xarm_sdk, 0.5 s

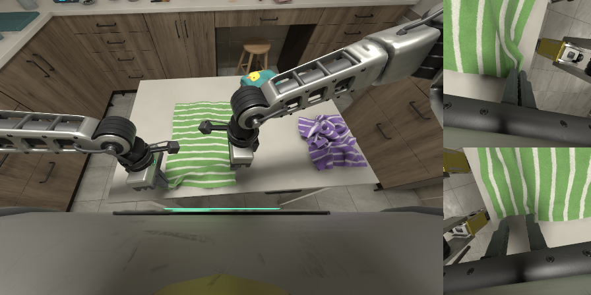R 275 -36 921, -9 7 -99, 99 5 -9, 28. L 220 175 885, -20 -15 -97, -98 -5 21, 2. Base. Head 0 62. Camera 104 0 1333, 47 0 -88, 0 -100 0
right.set_servo_cartesian([275.5, -35.9, 920.7, -174.8, -4.5, 92.6])
right.set_gripper_position(219)
left.set_servo_cartesian([219.7, 174.9, 884.9, 167.8, -7.9, -85.1])
left.set_gripper_position(17)
base.move(0.0, 0.0, 0.0)
head.move(-0.1, 62.0)

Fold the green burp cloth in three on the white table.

right.set_servo_cartesian([250.8, -35.8, 928.7, -180.0, -3.1, 93.1])
left.set_servo_cartesian([219.7, 174.9, 884.9, 167.9, -7.9, -85.1])
left.set_gripper_position(0)
base.move(0.1, 0.0, 0.0)
